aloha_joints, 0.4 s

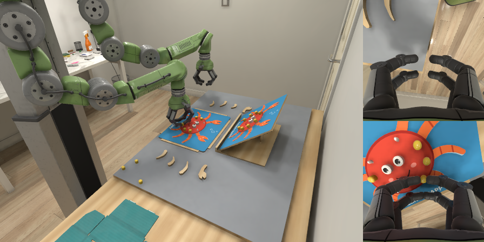R joints -41 -1 54 46 138 122 -38, 428 109 28, 0 0 -100, -79 -62 0, 8, tips 18 -12 130, 18 12 130, -18 6 130, -18 -6 129. L joints 31 13 44 48 132 131 89, 513 457 75, 1 0 -100, -98 21 -1, 19, tips 18 17 131, 18 -17 131, -18 -17 130, -18 17 130. Torso joints 746. Base. Camera 606 -741 580, -17 83 -53, 98 16 -6
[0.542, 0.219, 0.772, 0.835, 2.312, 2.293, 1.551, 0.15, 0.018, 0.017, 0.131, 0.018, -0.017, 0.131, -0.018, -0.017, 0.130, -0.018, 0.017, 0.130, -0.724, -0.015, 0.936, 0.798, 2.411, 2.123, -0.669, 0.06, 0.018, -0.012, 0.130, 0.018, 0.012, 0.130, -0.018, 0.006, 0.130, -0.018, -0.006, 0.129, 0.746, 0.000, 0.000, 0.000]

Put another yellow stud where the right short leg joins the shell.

[0.542, 0.218, 0.772, 0.835, 2.312, 2.293, 1.551, 0.15, 0.018, 0.017, 0.131, 0.018, -0.017, 0.130, -0.018, -0.018, 0.130, -0.018, 0.016, 0.130, -0.726, -0.023, 0.926, 0.812, 2.422, 2.101, -0.654, 0.00, 0.018, -0.006, 0.128, 0.018, 0.003, 0.126, -0.018, -0.001, 0.126, -0.018, 0.000, 0.126, 0.746, 0.000, 0.000, 0.000]
